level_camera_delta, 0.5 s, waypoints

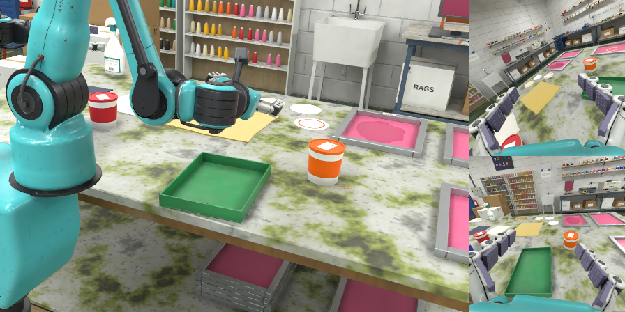R 49 292 1004, 26 17 95, 91 30 -30, 116. L -358 272 1389, 91 11 39, 37 17 -91, 116. Camera 634, 2 40 91, 100 -5 0

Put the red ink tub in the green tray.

R510507512495497505500 L495512516493498505500
